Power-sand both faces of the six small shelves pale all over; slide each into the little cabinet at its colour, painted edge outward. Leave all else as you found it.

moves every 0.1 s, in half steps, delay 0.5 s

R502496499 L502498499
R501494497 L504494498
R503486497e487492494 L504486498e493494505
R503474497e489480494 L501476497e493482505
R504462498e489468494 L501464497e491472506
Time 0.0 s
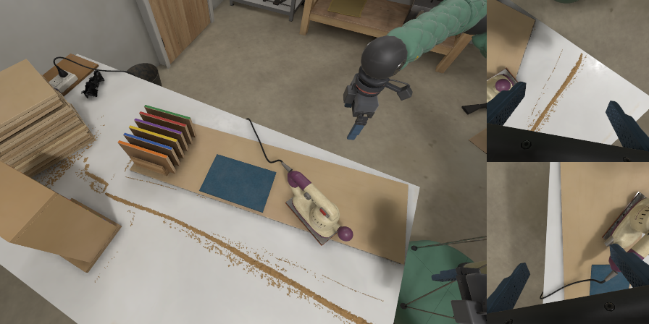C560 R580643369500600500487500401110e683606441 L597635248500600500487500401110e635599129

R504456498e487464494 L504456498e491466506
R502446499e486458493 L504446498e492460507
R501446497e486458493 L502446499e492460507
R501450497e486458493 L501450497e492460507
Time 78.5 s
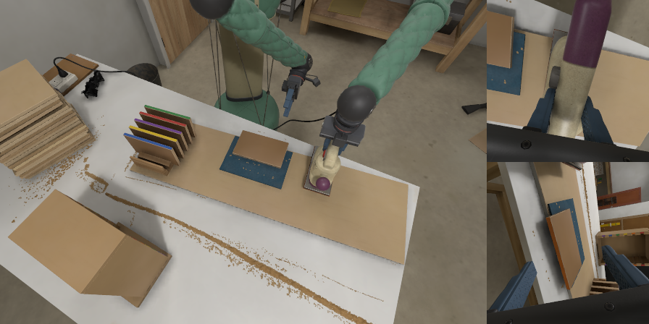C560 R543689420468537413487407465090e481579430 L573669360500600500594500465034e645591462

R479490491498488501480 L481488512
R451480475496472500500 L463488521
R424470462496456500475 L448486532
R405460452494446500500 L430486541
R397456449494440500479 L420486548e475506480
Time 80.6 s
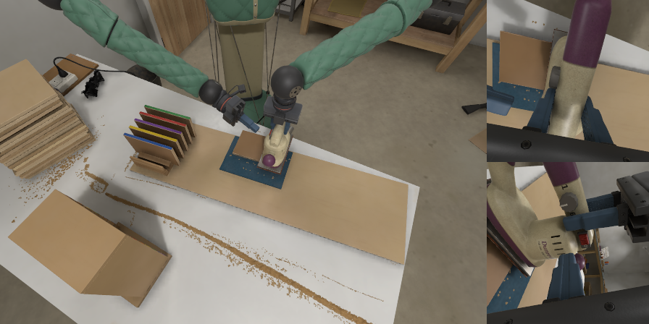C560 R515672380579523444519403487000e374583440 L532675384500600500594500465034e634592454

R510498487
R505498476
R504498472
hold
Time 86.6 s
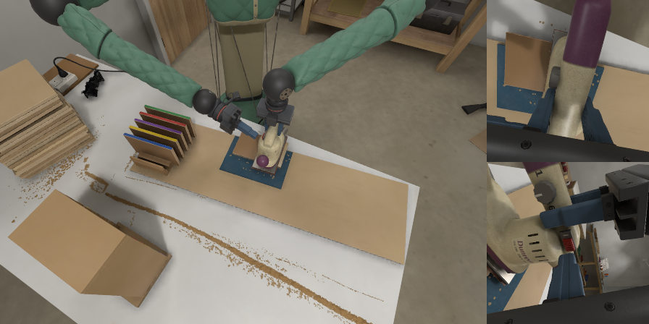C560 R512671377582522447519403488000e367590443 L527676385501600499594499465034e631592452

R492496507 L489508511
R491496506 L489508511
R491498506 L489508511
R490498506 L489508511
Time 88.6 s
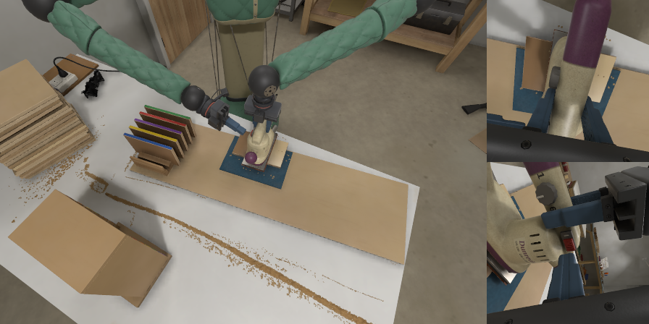C560 R502671381582522447519403488000e357591450 L517676389501600499594499465034e625593448

R492494507 L491508510e483516490
R494496507 L491508510e486518493
R494500507 L491508510e486518493
R492496507 L491508510e486516493
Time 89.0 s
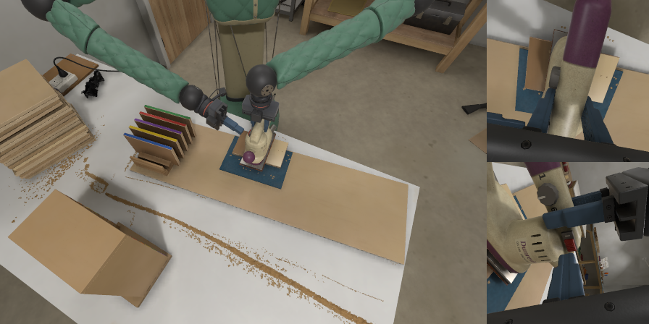C560 R500671382582522447519403488000e355591452 L515676389501600499594499465034e624592448

R492494507 L491508510e483514490
R492500507 L491508510e486518493
R493494505 L491508510e486516493
R492502507 L491508510e486520493
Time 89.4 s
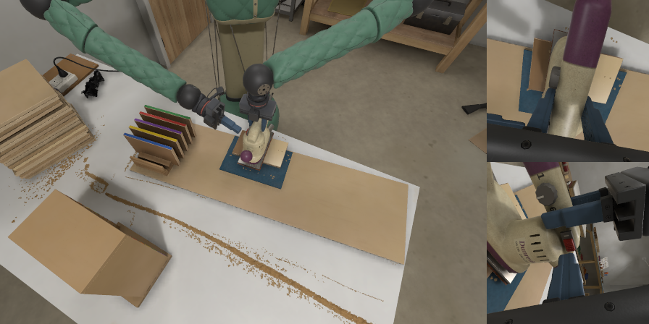C560 R498671383582522447519403488000e353592453 L513676390501600499594499465034e623593447

R493490505 L489508511e486516493
R492498507 L491508510e485516491
R492498507 L491508510e486516493
R493494505 L489508511e484514492
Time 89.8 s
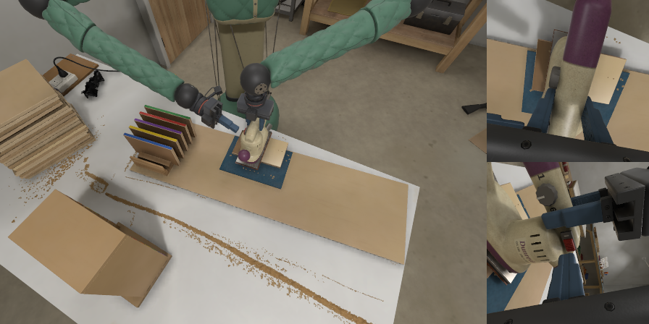C560 R496671384582522447519403488000e351592455 L511676391501600499594499465034e621593446

R492502507 L489508511e486520493
R494492507 L491508510e486516493
R494496507 L491508510e489518494
R494498507 L491508510e484518492
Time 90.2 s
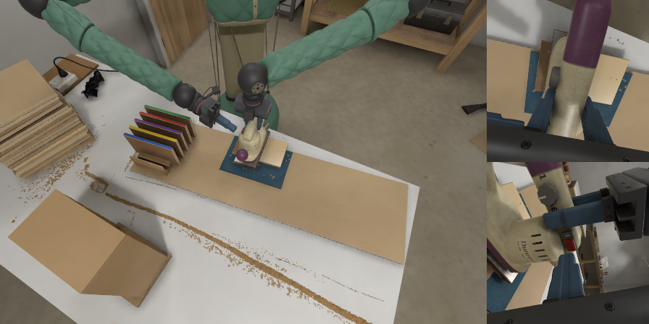C560 R494671384582522447519403488000e349591456 L509676392501600499594499465034e620592446

R492496507 L491508510e484518492
R492496507 L493508509e486518493
R492498507 L491508510e484520492
R496496506 L489508511e484518492
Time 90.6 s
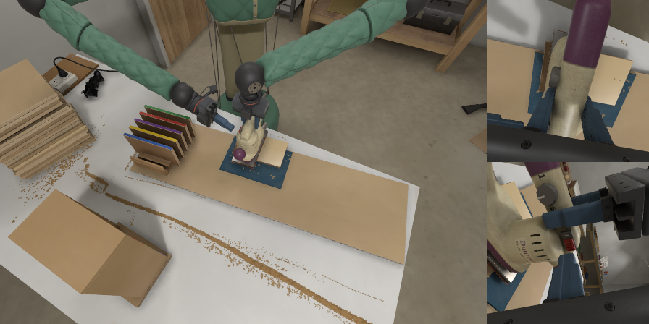C560 R492671385582522447519403488000e348592458 L507676392501600499594499465034e619592445

R496498506 L489508511e482516492
L493508509e486514493
L495508509e487518494
R503492501 Le489514494
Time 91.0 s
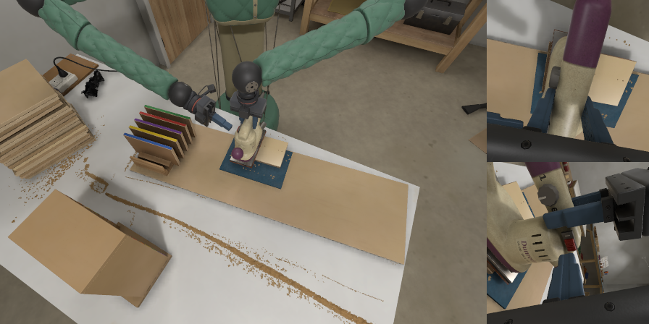C560 R490671386582522447519403488000e346592460 L506676393501600499594499465034e617593444

L500508506
hold
hold
hold
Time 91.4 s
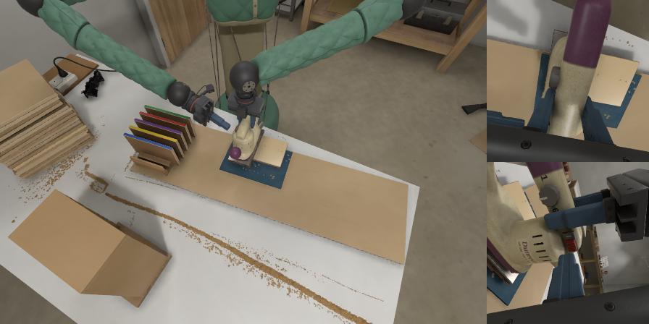C560 R488671387582522447519402488000e345593461 L504676394501600500594499465034e616592444

hold
hold
R503496503
hold
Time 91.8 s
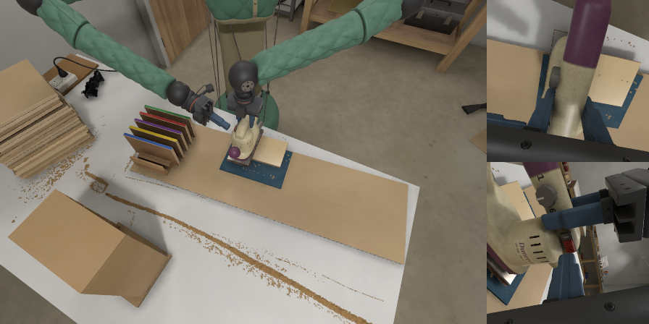C560 R488671387582522447519403488000e345593461 L503676394501600499594499465034e616592444

R503496503
hold
hold
hold
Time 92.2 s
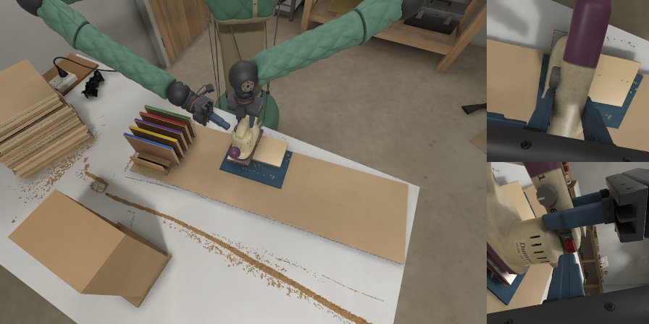C560 R488671387582522447519403488000e345593461 L503676394501600499594499465034e616592444

hold
hold
hold
hold
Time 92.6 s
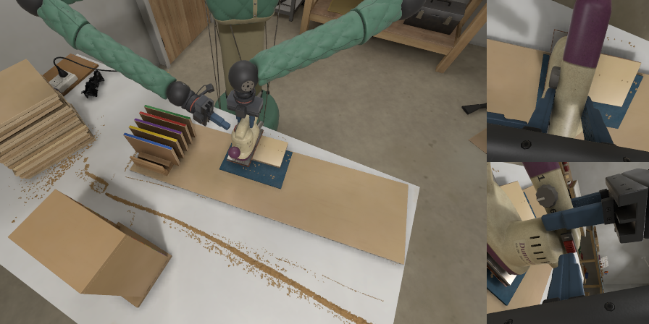C560 R488671387582522447519403488000e345593460 L503676394501600499594499465034e616592444

hold
hold
hold
hold
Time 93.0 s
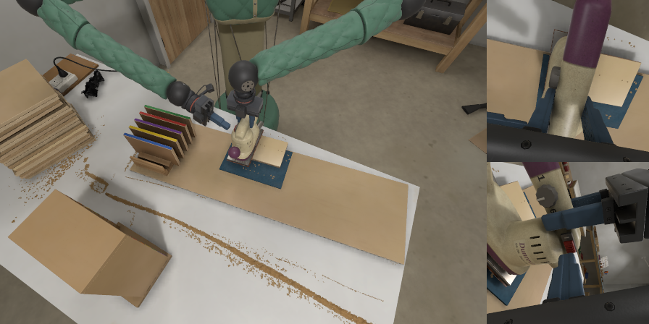C560 R488671387582522447519403488000e345593460 L503676394501600499594499465034e616593444

hold
hold
hold
hold
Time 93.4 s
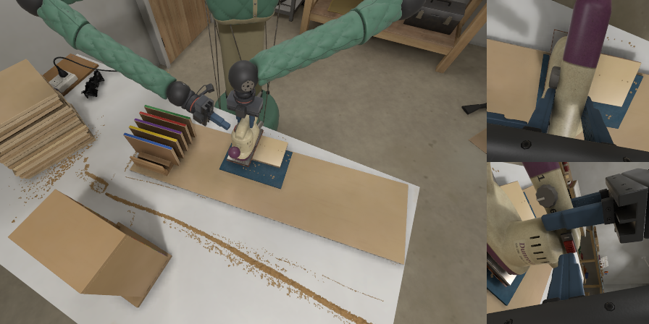C560 R488671387582522447519403488000e345593460 L503676394501600499594499465034e616593444

hold
hold
hold
hold
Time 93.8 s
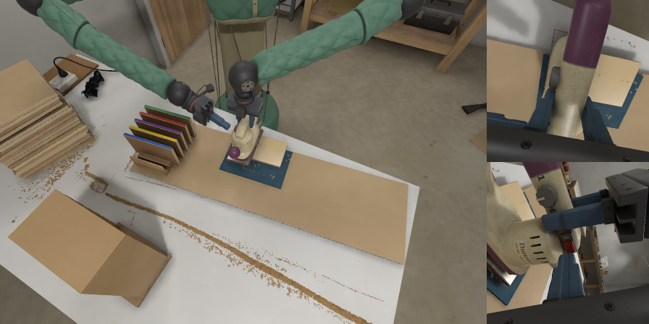C560 R488671387582522447519403488000e345593460 L503676394501600499594499465034e616593444

R503496503
hold
R509496501
R514496498
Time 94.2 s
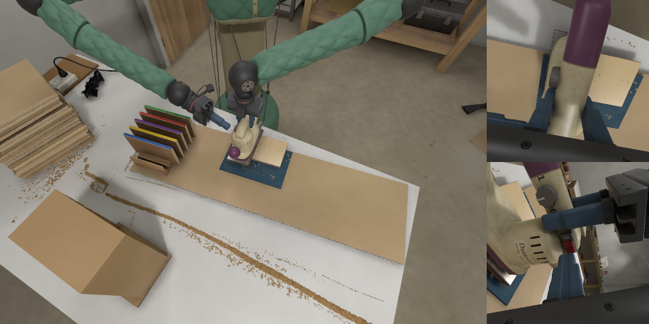C560 R488671387582522447519403488000e345593460 L503676394501600499594499465034e616593444

R520496496
R524498495
R526498494
R524496495
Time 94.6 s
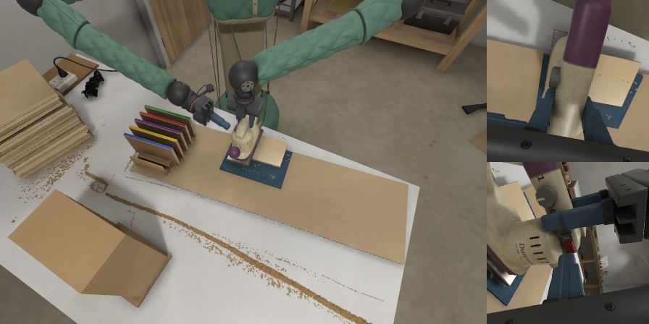C560 R489671387582522447519403488000e346592460 L503676394501600499594499465034e616593444

R520496496
R517496500
R520496511e511514489
R522496523e508522493
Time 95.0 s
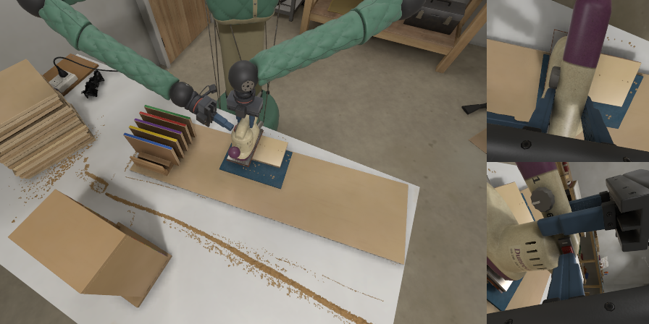C560 R493671385582522447519403488000e349592457 L503676394501600499594499465034e616593444

R521496520e506522493
R515496511e505522496
R496498517 Le486520493
R479498522
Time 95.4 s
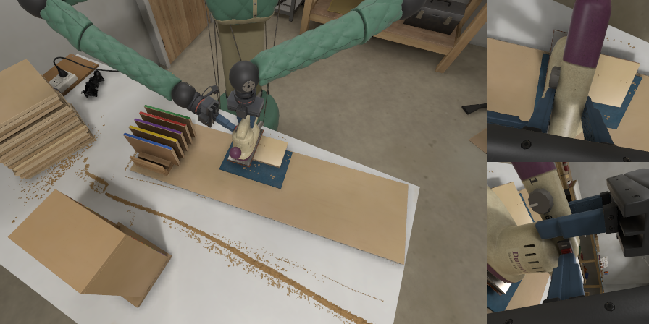C560 R493671385581522446519403488000e350592456 L504676394501600499594499467034e617592444

R480494515
hold
hold
hold
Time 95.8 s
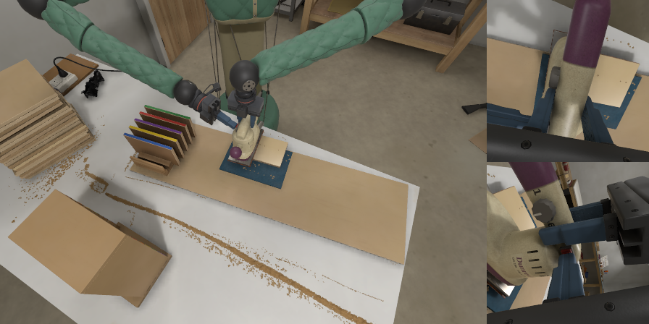C560 R494671388581522446518402488000e348593458 L504676394501600499594499466034e616593444

hold
hold
R499498503
hold
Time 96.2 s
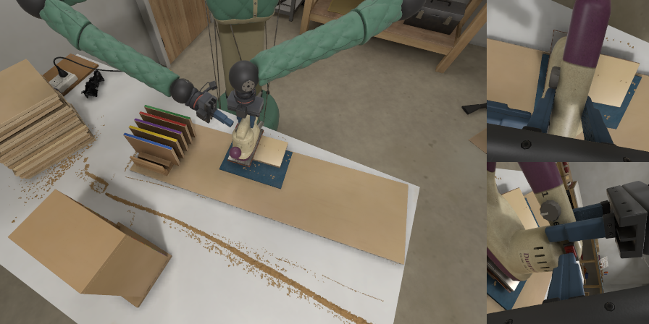C560 R491671390582522447519403488000e345594460 L504676394501600499594499466034e616593444

hold
hold
R505496511501506502510 L499502507
R504496520503514501500 L499494507
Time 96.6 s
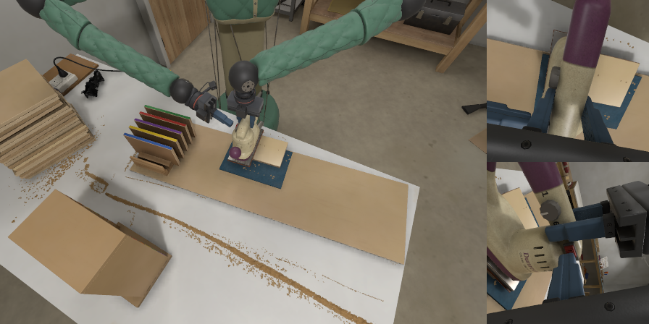C560 R491671390582522447519403488000e345594461 L504676394501600500594499466034e616593444

R505496535503526503500 L500478506
R504498548504538505519 L502462506
R504496557505546507500 L516450498
R503498561507548506509 L534452488
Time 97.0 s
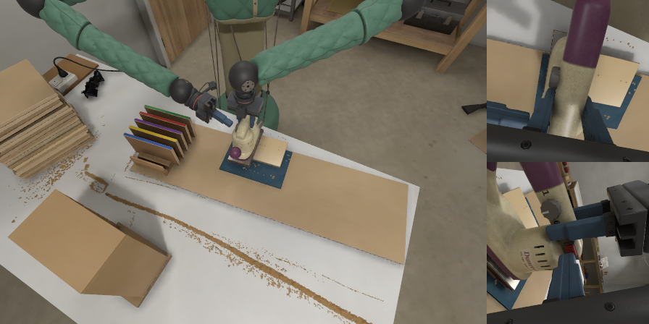C560 R491671390581523445519403487000e345593460 L504676394501600500594499466034e616593444

R506502558507548506500 L560466473
R515508554507548506511 L583478460e538502519
R537514543504546505500 L601486451e544504523
R560520536503546503513 L608488448e545504525
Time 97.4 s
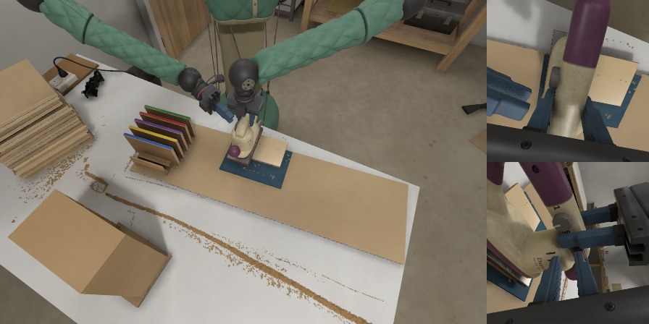C560 R491671399564527428517404479019e354583454 L504672394500600501594500465034e618591445

R583526529503544501500 L612486446e539506523
R599530525503544501513 L611486449e538506524
R606530522503544501500 L607486450e532506521
R607530524502544499512 L607486450e530508520
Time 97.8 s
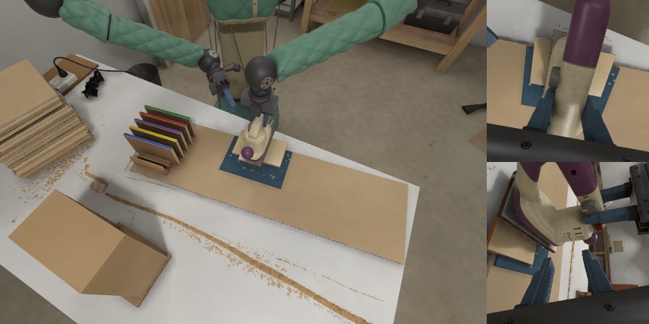C560 R494673409536532413512405470039e371586441 L520669386500600500594500465034e627590450

R607530524502542499500 L607486450e524512516
R602532523502540499510e658582490 L600486453e516514507
R586528519502534499500e665500491 L579488461e505512502
R566518514502528499500e662430495 L555486471e497508499
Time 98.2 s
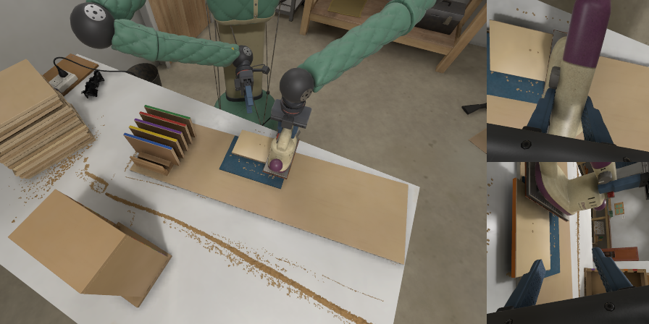C560 R513679414506535407503406465065e405604426 L544669374500600500594500465034e638590456

R550512512502522499503e639426502 L539486480e496510495
R535510512502516499500e592462508 L527486487e490514491
R520504507502510499500e552484507 L512486493e487512488
R506500504e523498504 L502486499e487506488
